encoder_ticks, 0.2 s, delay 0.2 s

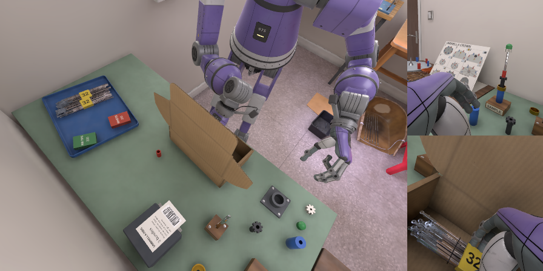R joints 26 1 -46 108 -28 -92 58, 396 7 52, 0 0 -100, 95 -31 0, 35, tips 15 21 124, 24 71 125, 6 71 125, -10 44 56. L joints -21 31 22 134 19 -32 67, 379 320 174, 58 -41 -71, -74 -63 -24, 54, tips 15 -12 124, 24 -81 125, 7 -81 126, -10 -40 66. Torso joints 467. Base. Camera 754 92 686, -51 -16 -85, -46 88 11
2349,2063,1528,3272,1724,999,2710,35,15,21,124,24,71,125,6,71,125,-10,44,56,1811,2398,2300,3573,2265,1686,2813,54,15,-12,124,24,-81,125,7,-81,126,-10,-40,66,467,0,0,2048

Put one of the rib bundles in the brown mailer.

2342,2075,1520,3213,1723,1062,2754,20,16,37,121,23,62,124,6,63,123,-10,44,56,1811,2398,2300,3574,2265,1686,2814,54,15,-12,124,24,-81,125,7,-82,126,-10,-40,65,467,0,0,2048
